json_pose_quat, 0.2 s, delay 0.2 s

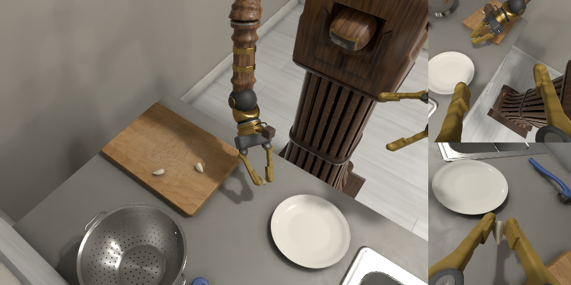R 564 9 1002, 46 66 -59, 82 -58 0, 16. L 375 199 1186, 26 -74 -62, -71 -58 39, 100. Camera 1003 214 1796, -46 -38 -80, -61 79 -2
{"right": {"position": [0.564, 0.009, 1.002], "rotation": [0.207, -0.794, -0.410, -0.399], "gripper": 0.016}, "left": {"position": [0.375, 0.199, 1.186], "rotation": [0.335, 0.845, -0.311, 0.278], "gripper": 0.100}}

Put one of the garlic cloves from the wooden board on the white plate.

{"right": {"position": [0.569, 0.113, 0.983], "rotation": [0.223, -0.778, -0.415, -0.417], "gripper": 0.012}, "left": {"position": [0.375, 0.199, 1.187], "rotation": [0.335, 0.844, -0.311, 0.279]}}
